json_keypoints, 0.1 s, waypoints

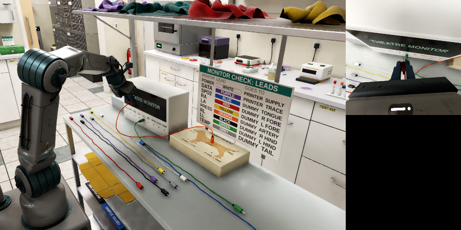R 513 164 1024, 54 19 -82, 33 -94 0, 12. Base. Camera -21 -827 1437, 56 72 -40, 79 -61 1
{"arm": {"points": [448.4, 140.7, 1122.1, 507.7, 178.8, 1023.7, 518.2, 149.0, 1023.6]}, "base": [0.0, 0.0, 0.000]}

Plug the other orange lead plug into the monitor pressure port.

{"arm": {"points": [461.1, 78.5, 1072.3, 524.4, 106.8, 973.9, 529.8, 87.5, 973.8]}, "base": [0.1, 0.0, -0.001]}
